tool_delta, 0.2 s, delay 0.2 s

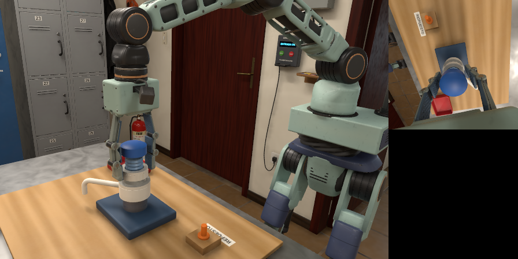R -118 275 581, 1 100 0, -70 0 -71, 70. Camera 408, 1 31 95, 100 -4 0

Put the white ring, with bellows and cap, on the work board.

R500500500500500530480
